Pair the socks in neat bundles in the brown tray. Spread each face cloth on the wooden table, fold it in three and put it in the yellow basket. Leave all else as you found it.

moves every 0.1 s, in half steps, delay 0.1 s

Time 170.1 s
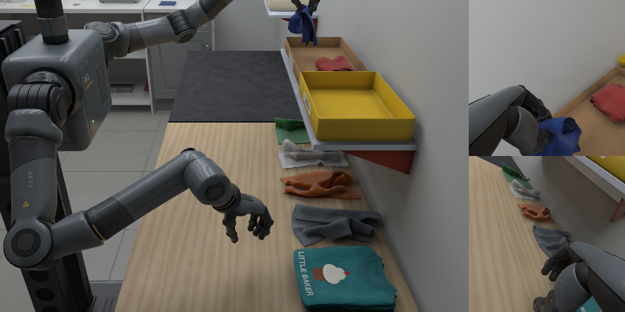C531 R506670439500600500582500557037t517520623i526574624m506574624r485574621e405645404 L563580607522598500402522502005t512461622i525441625m506438625r487446621e458594614

L517536500
L516542501498498501500
L516540501
L516538501
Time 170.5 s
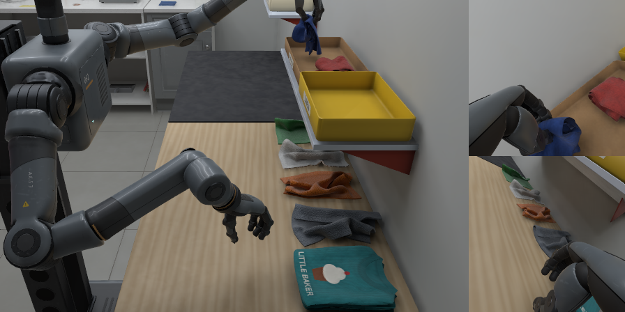C531 R506670439500600500582500557037t517520623i526574624m506574624r485574621e405645404 L566587607521598500402521501005t512461622i525441625m506438625r487446621e459596613

L517534500
L520530498
L522528499
L523524501502500499500
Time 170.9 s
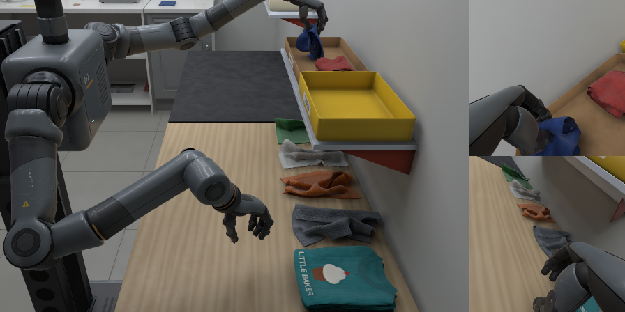C531 R506670439500600500582500557037t517520623i526574624m506574624r485574621e405645404 L571595607521598500402521501005t512461622i525441625m506438625r487446621e460599611

L524524500
L524522500
L523520498500500497500
L522520499
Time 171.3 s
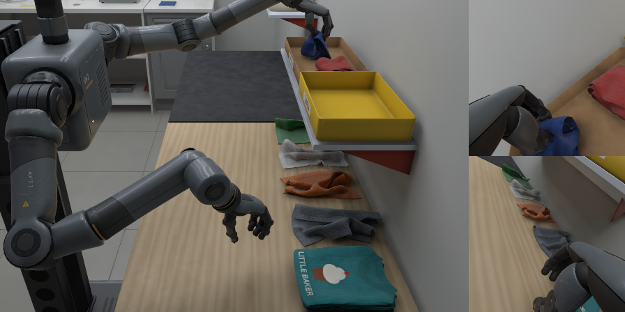C531 R507670440500600500582500557037t517520623i526574624m506574624r485574621e405645404 L576599607522598500402522502005t512461622i525441625m506438625r487446621e462599608

L523522501
L523522501499500498500
L523520498499500496500
L523520498
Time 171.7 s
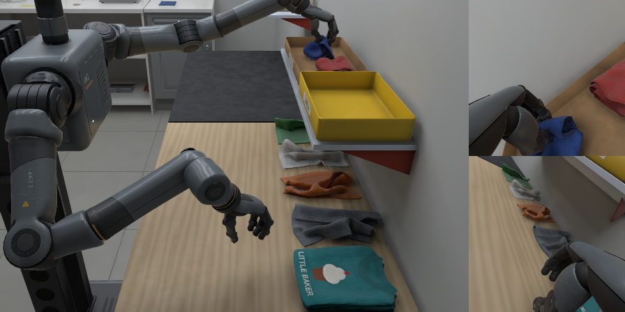C531 R506670439500600500582500557037t517520623i526574624m506574624r485574621e405645404 L581605607523597500403523502005t512461622i525441625m506438625r487446621e464599604

L522518499
L522518499500500497500
L522518499
L518516501500498497500
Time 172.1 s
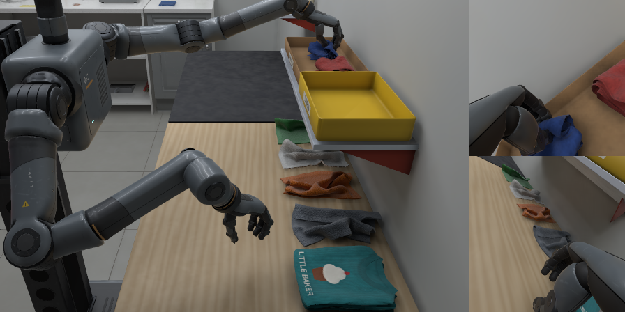C531 R506670439500600500582500557037t517520623i526574624m506574624r485574621e405645404 L586608607525597500403525502005t512461622i525441625m506438625r487446621e466598601

L514510499
hold
hold
hold
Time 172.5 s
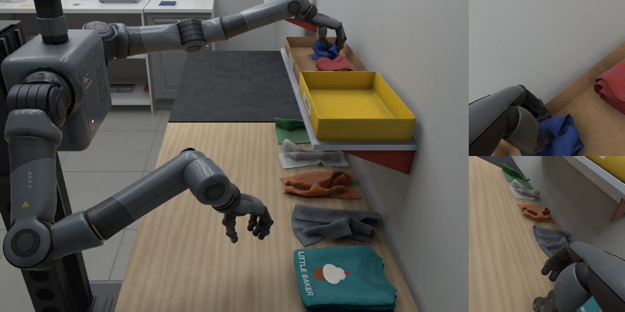C531 R506670439500600500582500557037t517520623i526574624m506574624r485574621e405645404 L588610607525597500403525501005t512461622i525441625m506438625r487446621e468596598

L503504500499500498500
hold
L503502500t508474488i499517493m500511495r500503498
Lt506492498i499506498m500505498r500498499
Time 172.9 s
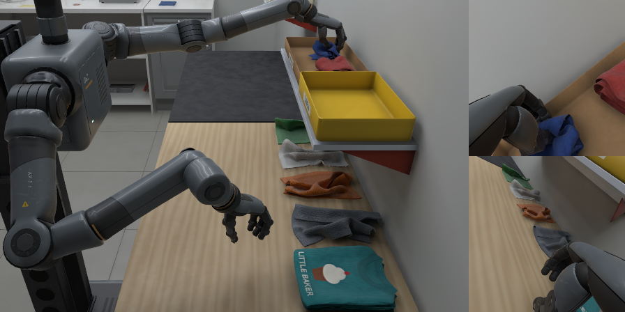C531 R506670439500600500582500557037t517520623i526574624m506574624r485574621e405645404 L588610607526597500403526501005t512461622i525441625m506438625r487446621e468597598

L504502499t504506501i500498500m500500499r499492500
Lt504506501i500499500m500501499r499494500
L504500499t504510501i501494500m500496499r499491500
Lt503506501i500498500m500499500r500497500
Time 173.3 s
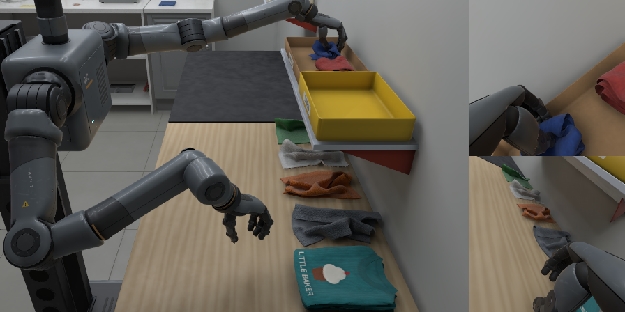C531 R506670439500600500582500557037t517520623i526574624m506574624r485574621e405645404 L589610607526597500403526501012t515466623i525439625m506438625r486439621e468596597

L503500500t503511500i501492499m500494499r499494500
L503500500t502507500i500498500m500498500r500499500
L503496500t502512500i501495500m500494500r500495500
L503492500m500497500
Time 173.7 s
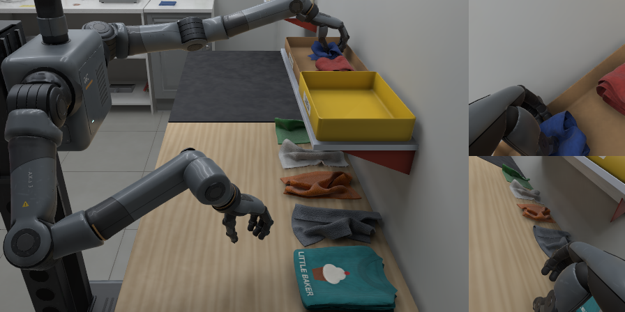C531 R506670439500600500582500557037t517520623i526574624m506574624r485574621e405645404 L589609607526597500403526501026t518475623i525432625m506433624r486433621e469594595

L503490500t500512500i500495500m500495500r499494500
L503488500
L500482500
L497472500t499505500i500497500m500497500r500497500
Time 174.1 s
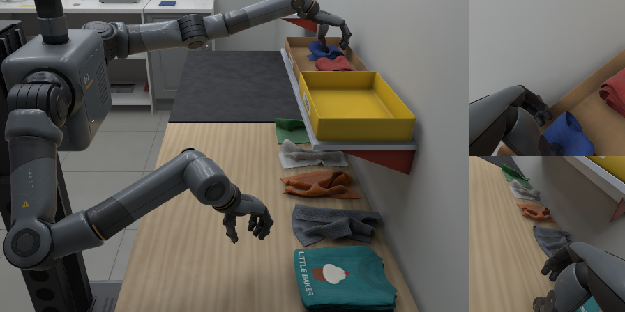C531 R506670439500600500582500557037t517520623i526574624m506574624r485574621e405645404 L590607607526597500403526501040t518484623i526428625m506428624r485428621e469592594

L488460501t499502500i500498500
L481448501t499496501
L472446503t499494501
L467450502
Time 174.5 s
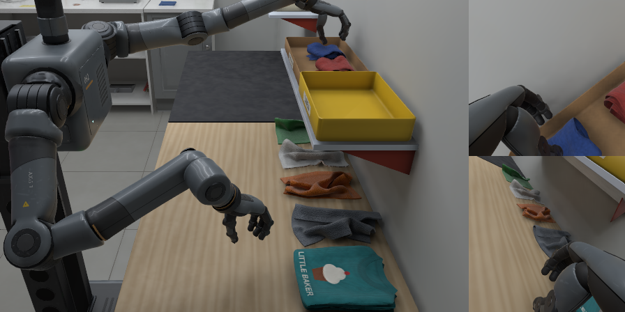C531 R506670439500600500582500557037t517520623i526574624m506574624r485574621e405645404 L586596607526596500404526501042t517484624i526426625m506426624r485425621e468590597

L464462501498500501500
L460470499498502501500e479512542
L456474500500502503500e476510545
L448476500501504504500e476510542
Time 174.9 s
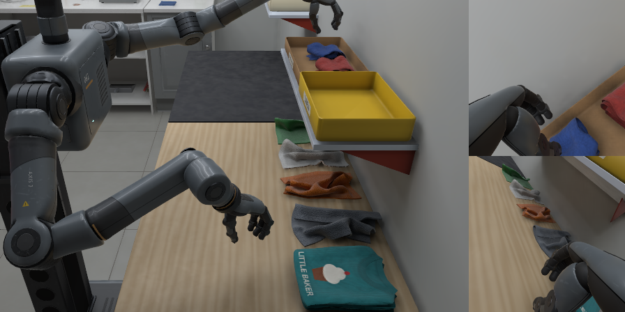C531 R507670439500600500582500557037t517520623i526574624m506574624r485574621e405645404 L579590607526597500403526502039t517481624i526426625m506426624r485425621e465592603

L443478500499504506500
L437480499499504506500
L430482499499506508500
L423486499499506508500
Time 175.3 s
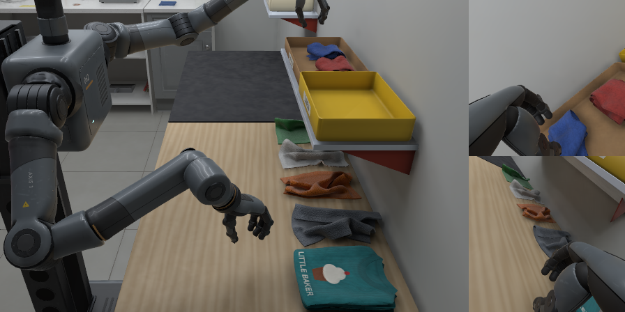C531 R507670439500600500582500557037t517520623i526574624m506574624r485574621e405645404 L566585607523597499403523504039t517481624i526426625m506426624r485425621e459595612

L418488500500506510500
L418490500500506510500
L430494499500506510500
L447498499500504507500
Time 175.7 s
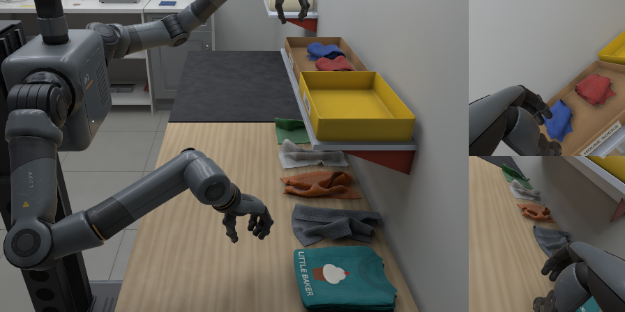C531 R506670440500600500582500557037t517520623i526574624m506574624r485574621e405645404 L549583607517599499402517509039t517481624i526426625m506426624r485425621e451598621

L473500500
hold
L500500500
hold
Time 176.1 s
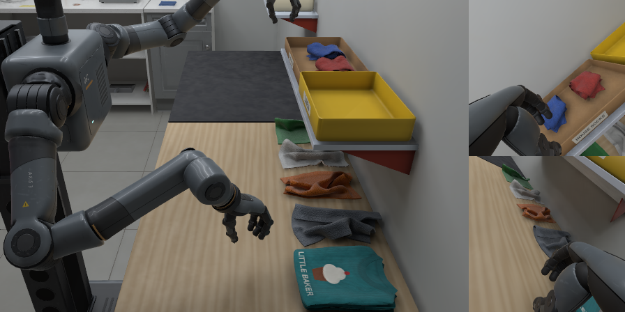C531 R507670439500600500582500557037t517520623i526574624m506574624r485574621e405645404 L544583607515599499402515510039t517481624i526426625m506426624r485425621e448599624

L497500500
R505500504 L483500497498502501500
R510500507502502499500 L468500496500502503500
R518500511 L448502493498502504500
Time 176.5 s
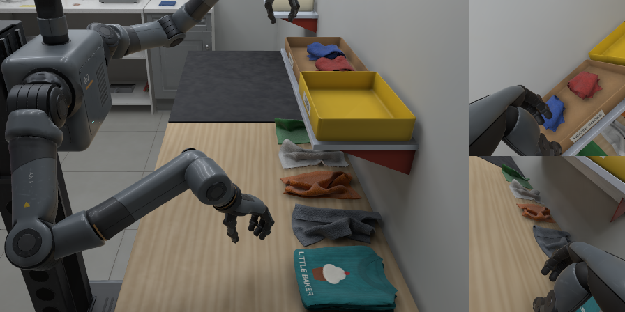C531 R507670440500600500582500557037t517520623i526574624m506574624r485574621e405645404 L541583606514599498402514511039t517481624i526426625m506426624r485425621e447600625

R523502515500502500500 L434506491496504505500
R529504516499504498500 L430510489496504505500
R529506516500504497500 L433512487495504506500
R530504518 L439516485495504506500
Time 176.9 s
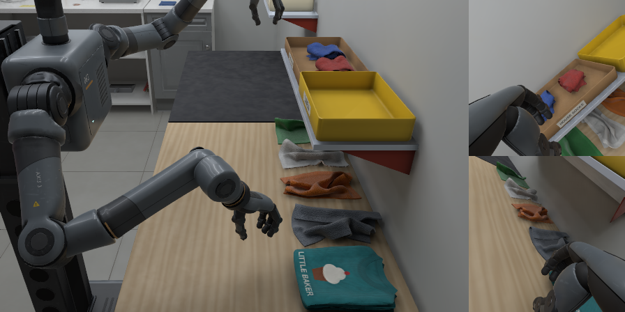C531 R513671443501600500584499555037t517520623i526574624m506574624r485574621e410646406 L528585604511599496401512513039t517481624i526426625m506426624r485425621e440603630

R533506518502502499500t500502500i500498500m500498500r500498500 L442518485495504506500
R535506517t500504500i500499500m500499500 L447520484493504507500
R534506520500502497500t501513498i500494499m500497499 L451522484493504507500
R535506521500504497500t500502500i500499500m500499500 L456526480493504507500
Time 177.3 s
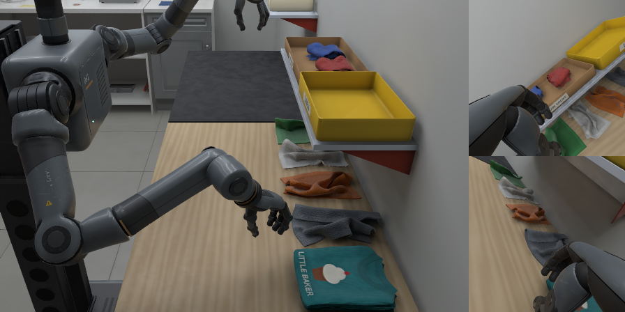C531 R520672447501600501584498554034t517523623i526572624m506573624r485572621e416647409 L516589600507599491401508515039t517481624i526426625m506426624r485425621e433609633

R538508522t500497500 L459532481491504509500t500502500i500497500m500497500r500498500
R541510522i500502501 L463540480489504508500e471530504
R545510524500502497500t500498500i500499500m500498500r500498500 L466548477489504508500r500498500e457522512
R545512524t500505500m500499500 L468554476489502508500e457526509
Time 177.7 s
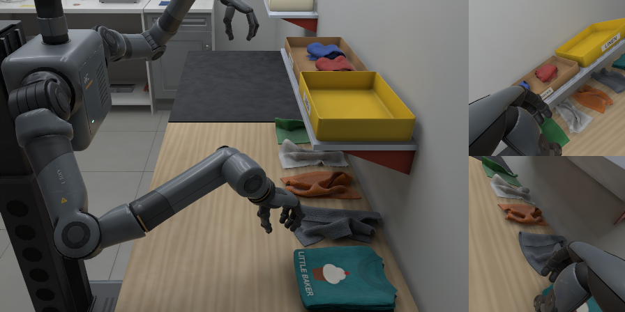C531 R530674452502600502585497552032t517523623i526571625m506571624r485572621e426647414 L506598595501599483402504518043t517483624i526423625m506423624r485423621e425616634

R543514525502502499500t500501500m500499500 L468558476487502509500
R542512521t500507499i500496500m500498500 L471558474484502509500
R542514521499502498500t500498500i500500501m500499500 L476560473485502506500t500502500i500499500m500499500r500498500
R539514519499504498500 L478558474484502505500
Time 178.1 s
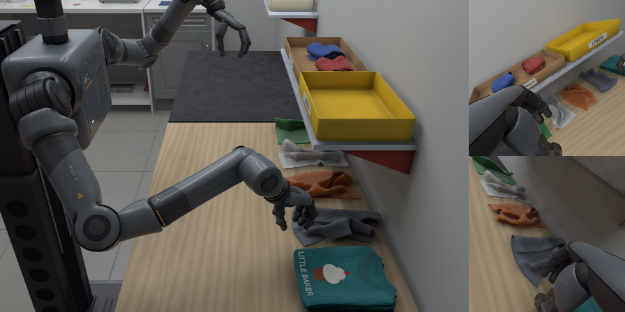C531 R538677457503600502586497551026t517527623i525568624m506570624r485570621e432647418 L500609590495597475402500518044t517483624i526423625m506423624r485423621e419623634

R533516518t500496501i500502500m500501500 L480558475484502505500i500499500m500499500
R531516515 L480558475484500505500
R532518514 L480560472484500505500
R531518512502502499500 L483558473481500504500
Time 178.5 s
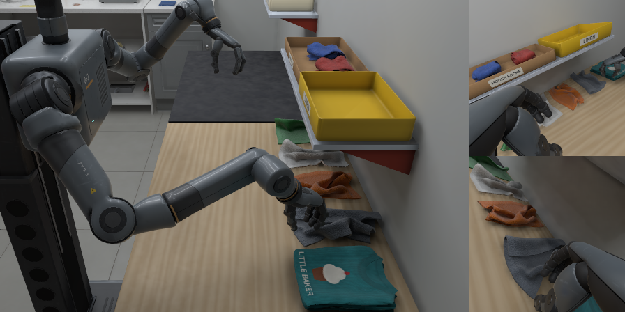C531 R545680461503600502587497550030t517523624i526570625m506570624r485570621e438646423 L496621584493593463402500519046t517485624i526422625m506422625r485421621e411634630

R527520513 L486558473481500504500
R521520509499502498500 L489550478481500504500
R515520507 L491542481482500503500t500502500i500498500m500498500r500498500
R508520504 L497534485482500503500
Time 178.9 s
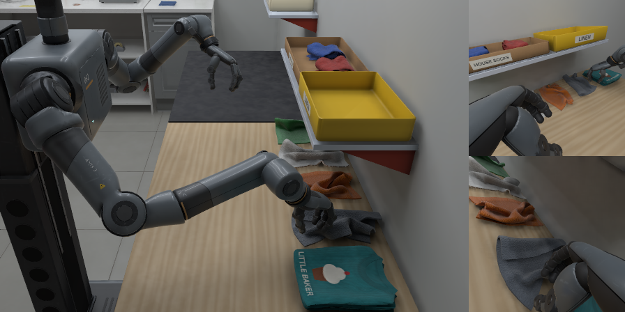C531 R551685463503600502587496549030t517523624i526570625m506570624r485570621e443645427 L493633579490586450402500519047t517485624i526422625m506422625r485421621e403644625

R504522502 L499530488485500503500
R503522500 L500524490485500503500
R501520502t500502500i500498500m500498500r500499500 L500518493485500503500t500501500i500499500m500499500r500499500
R501516502t500506499m500499500r500495500 L499512496490500503500
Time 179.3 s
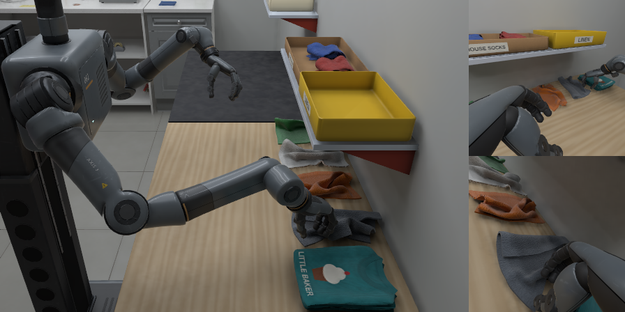C531 R552689463503600502587496549030t517523624i526570625m506570624r485570621e444646429 L493639576488579441402500519050t517486624i527420625m506420625r484420621e399648621

R500514500t500501500m500499500r500499500 L499506498493500500500
L500502500496500501500
L500500500
Rt500499500
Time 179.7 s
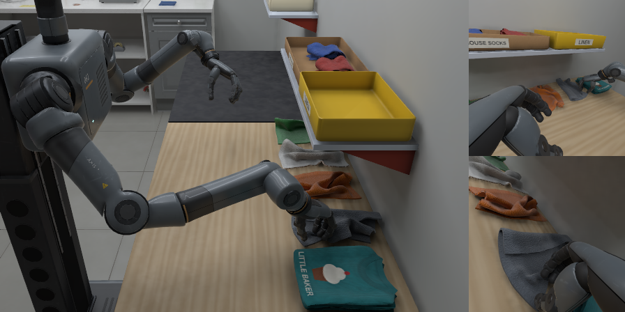C531 R552692464503600502587496549027t517525624i525568625m506569624r485569621e443646430 L493640575487576437402500519051t517487624i527420625m506419625r484419621e398650619

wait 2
R500502500
R500506500
R500506500
R500506500
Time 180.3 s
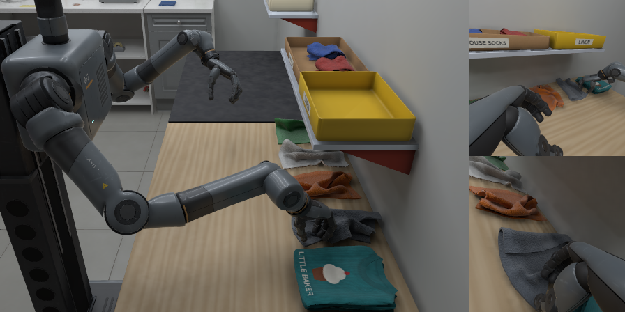C531 R552692464504600502587496549027t517525623i525568625m506569624r485569621e443646430 L493640575487576437402500519051t517487624i527420625m506419625r484419621e398650619

R500508500
R500508500
R500508500
Ri500501500
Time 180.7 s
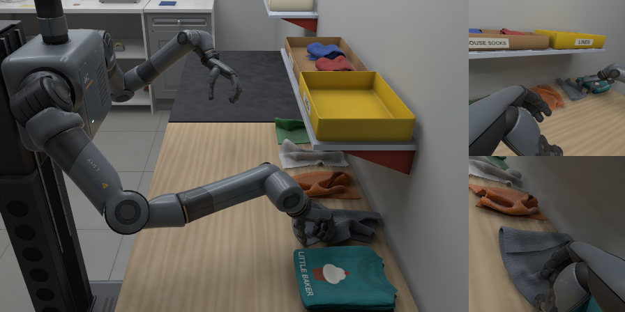C531 R552694464504600502587496549027t517525623i525568624m506569624r485569621e443647430 L493640575487576437402500519051t517487624i527420625m506419625r484419621e398650619

R500506500
hold
R500506500
Rt500502500i500499500m500498500r500498500
R500508500t501507499i500498500m500499500r500495500
Rt502520495i499490498m500495499
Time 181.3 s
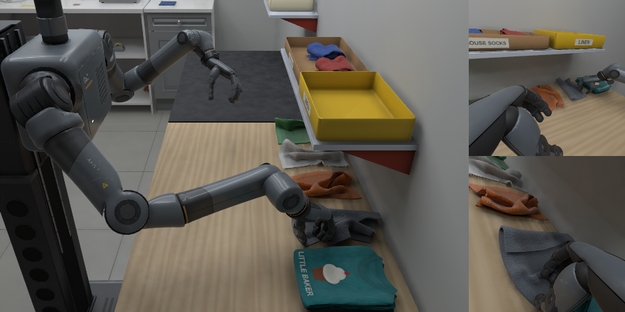C531 R552694464504600502587496549024t517527623i525567624m506568624r486567621e443647431 L493640575487576437402500519051t517487624i527420625m506419625r484419621e398650619

R502508499t503532488i499483495m500491497r500496500
R502508499t504532485i498481493m500489496r500497500
R501506502t503521489i499485494m500491497r500496500
Rt502512494i499488496m500495499r500496500
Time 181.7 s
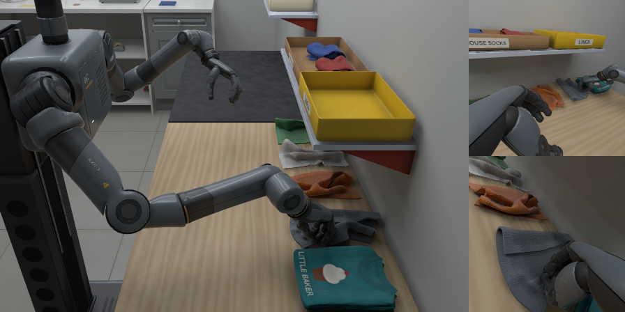C531 R552695464504600502587496549000t518550616i525557622m506559621r486563621e444647431 L493640575487576437402500519051t517487624i527420625m506419625r484419621e398650619

R501504502t499483508i500503503m500503504r500498499
Rt499486508m500502504r500497499
Ri500501502m500500503r500498500
R503506500t500501501i500501501m500500501r500496500
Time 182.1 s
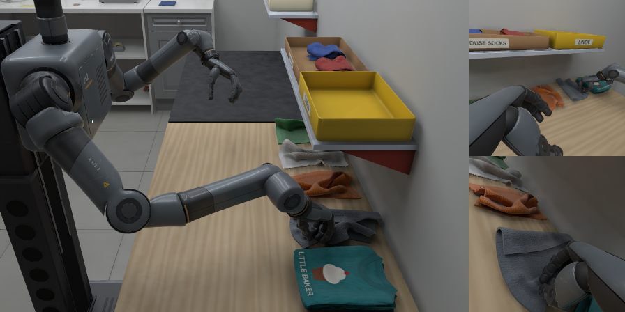C531 R552694464504600502587496548003t517538623i524557623m506558624r486559621e444646431 L493640575487576437402500519051t517487624i527420625m506419625r484419621e398650619

R504508502t502519493i499493498m500496498r500495500
Rt505532485i499485494m500492496
Rt505532482i499483492m500491496r500497500
Rt506528484
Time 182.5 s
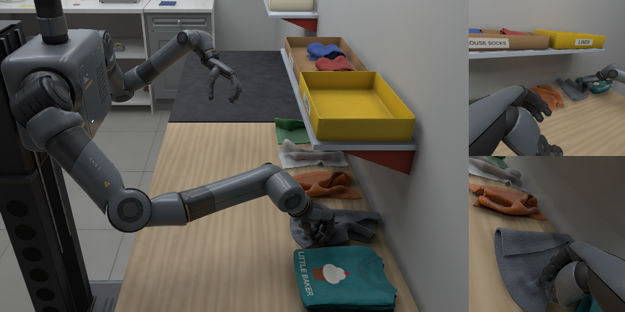C531 R553694464504600502587496549000t516547621i524554623m506554623r487554621e445646431 L493640575487576437402500519051t517487624i527420625m506419625r484419621e398650619

Rr500499500
R502502499500500500500t501495504i500500502m500498502r500496500
Rt501496504r500495500
R500502500t501499502i500498501m500497501
R500504500i500495500m500495500r500497500
